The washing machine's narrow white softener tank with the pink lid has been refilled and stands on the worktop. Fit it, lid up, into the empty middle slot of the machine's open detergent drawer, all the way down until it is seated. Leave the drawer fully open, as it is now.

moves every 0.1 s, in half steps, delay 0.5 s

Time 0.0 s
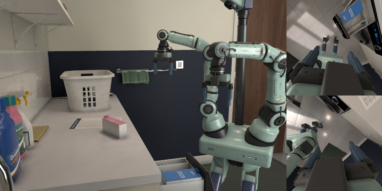C511 R532536605500600500416500554094e600503589 L581558494500600500416500554094e652511512

hold
R492502490502494499500
R478504477504488499500
R455510453509474496500
R432516428512460493500
R413524408517448493500
R402528397517442493500
R398534390517438495500
R395536389518438497500
R395540389517438500500
R394544387517438500500
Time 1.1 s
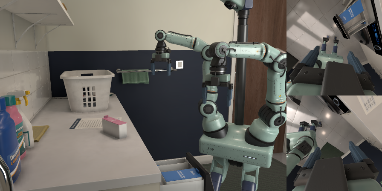C511 R527537600501600503411500545094e596503590 L581558494500600500416500554094e652511512

R395548389516438502500
R395552389514438503500
R395558389515438505500
R396562391513440506500
R396570391513440506500
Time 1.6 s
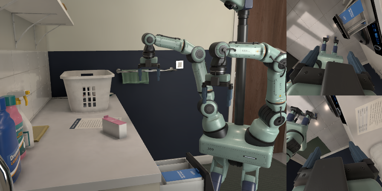C511 R508542581502599516400500508094e576506591 L581558494500600500416500554094e652511512

R399576394511444506500
R406582400509448507500
R414586410507454506500e436578437
R429584425506462504500
R444578441504472505500
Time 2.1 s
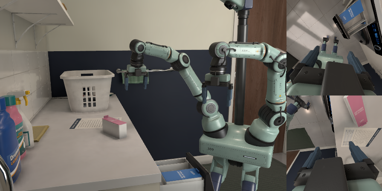C511 R488552561492596525405501469094e553517586 L581558494500600500416500554094e652511512

R459564458501482504500
R474546472
R485528484
R493516494500498500500
R497506499
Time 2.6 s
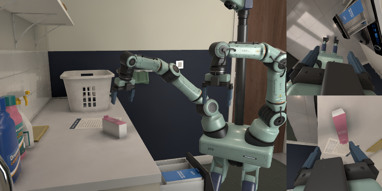C511 R471567543481595526420501440094e538532573 L581558494500600500416500554094e652511512

hold
hold
R500500500
hold
hold
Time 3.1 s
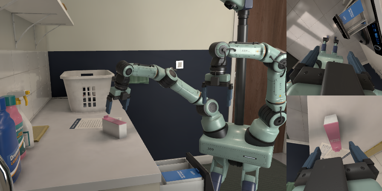C511 R466576537477594525425500434094e535537570 L580558494500600500416500554094e652511512

R493514505
R486528512
R480550519500498500500
R477564522
R480568519
R484564515
R490550508
R495536504
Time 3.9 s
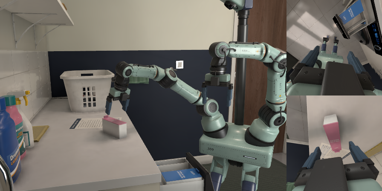C511 R465577538478594526425500434094e534537570 L581558494500600500416500554094e652511512

R499522503
hold
hold
hold
hold
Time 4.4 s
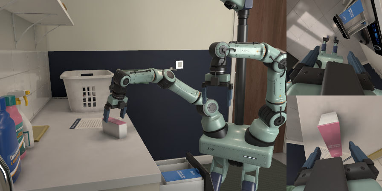C511 R461588541477594525426500433094e532539574 L580558494500600500416500554094e652511512

R500500500500500500460
R500500500500500500460
R500500500500500500460
R500500500500500500460
R500500500500500500490
R500500500500500500490
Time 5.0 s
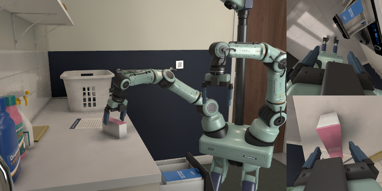C511 R461591542477594525426500433094e532539575 L580558494500600500416500554094e652511512

R500500500500500500490
hold
hold
hold
hold
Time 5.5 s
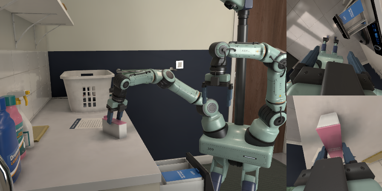C511 R461591542477594525426500433050e532539575 L580558494500600500416500554094e652511512

R503482497500502500500
R510462494500506500500
R529446480500516500500
R551438466501530502500
R579448451501550502500
R598460439501570502500
R610474432500584500500
R616484429500592500500
R616490429500596500500
R616494429500600500500e511518448
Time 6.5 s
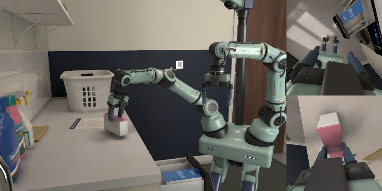C511 R464585540479594527422500438050e533538572 L580558494500600500416500554094e652511512

R613496428500602500500e513514452
R613498428500602500500e519506456
R611498427500602500500e524496464
R609500428500602500500
R609498428500604500500
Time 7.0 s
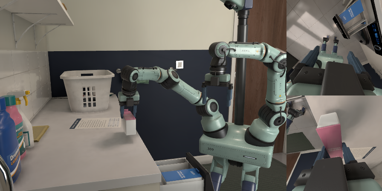C511 R483580527494594534401500483050e537538562 L580558494500600500416500554094e652511512

R608498426500604500500
R609500424500602500500
R612504420499598498500
R610524421499588498500
R604550426499574498500
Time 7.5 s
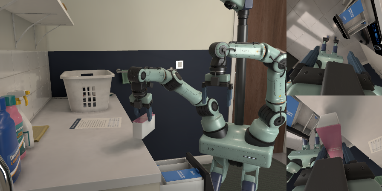C511 R504580514515594530411500546050e540539554 L580558494500600500416500554094e652511512

R580582442500552500500
R553604461500532500500
R530606479500516500500
R514596492
R507572497
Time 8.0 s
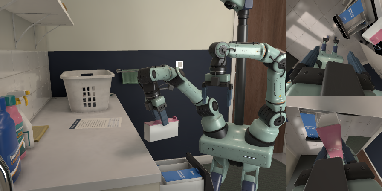C511 R524581500530594515456500590050e544534555 L580558494500600500416500554094e652511512

R502548499
R500526500
hold
R500504500
hold
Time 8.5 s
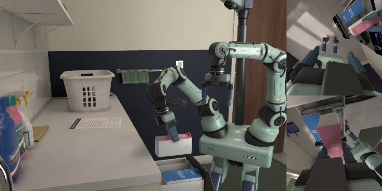C511 R535598492533594507478500598050e545533556 L580558494500600500416500554094e652511512

hold
hold
hold
R506504493
R512512487
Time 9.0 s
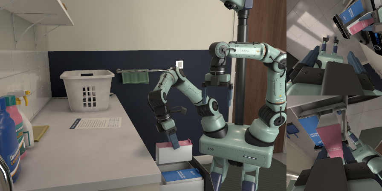C511 R535604492533594507479500598050e544534555 L580558494500600500416500554094e652511512

R512526482
R510536481
R504550488
R501560493
R501566497
